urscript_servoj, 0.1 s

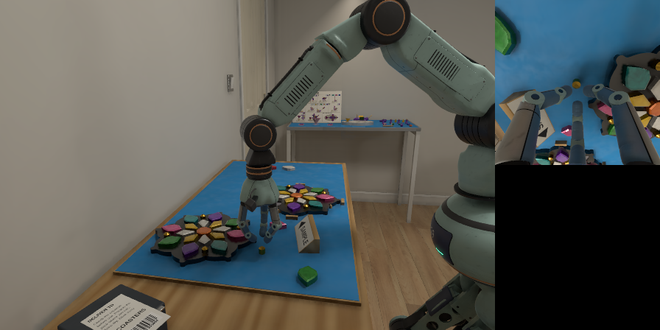R joints -20 39 90 -4 44 53, 500 189 57, -1 -1 -100, 86 -50 -1, 21, tips 0 -18 147, 16 9 147, -16 9 147. Torso joints 260. Base. Camera 349 897 433, 24 -93 -26, -97 -24 -3
servoj([-0.3471, 0.6755, 1.5625, -0.0770, 0.7743, 0.9279])
rq_move(217)
set_thumb([0.000, -0.018, 0.147])
set_index([0.016, 0.009, 0.147])
set_middle([-0.016, 0.009, 0.147])
set_torso([0.260])
set_base([0.000, 0.000, 0.0000])

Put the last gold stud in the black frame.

servoj([-0.3522, 0.6842, 1.5595, -0.0799, 0.7672, 0.9242])
set_thumb([0.000, -0.019, 0.147])
set_index([0.016, 0.010, 0.147])
